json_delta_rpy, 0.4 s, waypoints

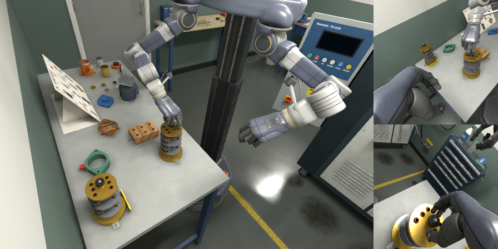R 422 -1 1018, 0 -1 -100, -1 100 -1, 34, tips 15 22 124, 24 71 125, 6 71 125, -10 41 65, -21 39 59. L 423 329 1151, -22 -26 -94, -77 64 0, 28, tips 15 -25 125, 24 -68 126, 6 -69 126, -10 -40 66, -22 -39 60. Base. Camera 958 414 1613, -64 -40 -66, -59 81 8

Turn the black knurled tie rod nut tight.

{"right": {"position": {"x": 0.0, "y": 1.1, "z": 0.3}, "rotation": {"roll": 0.3, "pitch": 0.1, "yaw": 47.1}, "grip": 0.31, "thumb": {"thumb_x": 0.0, "thumb_y": 3.0, "thumb_z": 0.0}, "index": {"index_x": 0.0, "index_y": -3.0, "index_z": 0.0}, "middle": {"middle_x": 0.0, "middle_y": -3.0, "middle_z": 0.0}, "ring": {"ring_x": 0.0, "ring_y": 0.1, "ring_z": 0.5}, "little": {"little_x": 0.4, "little_y": -0.1, "little_z": 0.1}}, "left": {"position": {"x": 0.0, "y": 0.5, "z": -0.1}, "thumb": {"thumb_x": 0.1, "thumb_y": 0.4, "thumb_z": 0.1}, "index": {"index_x": 0.0, "index_y": -0.4, "index_z": 0.0}, "middle": {"middle_x": 0.0, "middle_y": -0.5, "middle_z": 0.0}, "ring": {"ring_x": 0.0, "ring_y": 0.0, "ring_z": -0.1}, "little": {"little_x": 0.3, "little_y": 0.0, "little_z": 0.0}}}
